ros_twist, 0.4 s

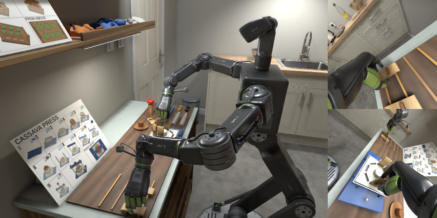R 464 -52 109, 2 2 -100, 7 100 2, 6, tips 16 32 124, 16 60 126, 7 45 63, -10 42 57, -22 41 51. L 431 496 41, -1 0 -100, -1 -100 0, 25, tips 15 -19 124, 15 -75 125, 7 -44 74, -10 -40 66, -22 -39 59. Base. Camera 161 1078 699, 25 -88 -40, -96 -27 0

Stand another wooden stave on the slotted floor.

right_twist: {linear: {x: -0.001, y: 0.001, z: 0.066}, angular: {x: 0.00, y: 0.00, z: 0.00}}
right_gripper: {position: 0.013}
right_thumb: {thumb_x: -0.003, thumb_y: -0.002, thumb_z: 0.000}
right_index: {index_x: -0.001, index_y: 0.003, index_z: 0.000}
right_middle: {middle_x: -0.002, middle_y: -0.001, middle_z: 0.018}
right_ring: {ring_x: 0.000, ring_y: -0.001, ring_z: 0.017}
right_little: {little_x: -0.001, little_y: -0.006, little_z: 0.017}
left_twist: {linear: {x: -0.001, y: 0.002, z: -0.024}, angular: {x: 0.00, y: 0.00, z: 0.00}}
left_gripper: {position: 0.017}
left_thumb: {thumb_x: 0.000, thumb_y: -0.014, thumb_z: 0.000}
left_index: {index_x: 0.000, index_y: 0.012, index_z: 0.000}
left_middle: {middle_x: 0.000, middle_y: 0.000, middle_z: 0.000}
left_ring: {ring_x: 0.000, ring_y: 0.000, ring_z: 0.000}
left_little: {little_x: 0.000, little_y: 0.000, little_z: 0.000}
cmd_vel: {linear: {x: 0.000, y: 0.000}, angular: {z: 0.000}}
